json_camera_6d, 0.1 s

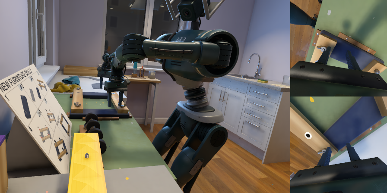R -288 -67 1429, -11 97 23, -98 -15 14, 49. L -159 41 1041, -10 97 23, -85 4 -53, 49. Base. Camera 370, 11 -97 -23
{"right": {"position": [-0.288, -0.067, 1.429], "rotation": [-0.172, 0.207, -0.963, -0.979, -0.146, 0.144], "gripper": 0.049}, "left": {"position": [-0.159, 0.041, 1.041], "rotation": [0.524, 0.246, -0.815, -0.845, 0.036, -0.533], "gripper": 0.049}, "base": [0.000, 0.000, 0.000]}

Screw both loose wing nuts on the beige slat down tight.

{"right": {"position": [-0.278, -0.070, 1.449], "rotation": [-0.017, 0.227, -0.974, -0.994, -0.111, -0.009], "gripper": 0.049}, "left": {"position": [-0.165, 0.035, 1.062], "rotation": [0.650, 0.239, -0.721, -0.752, 0.067, -0.656], "gripper": 0.049}, "base": [0.000, 0.000, 0.000]}
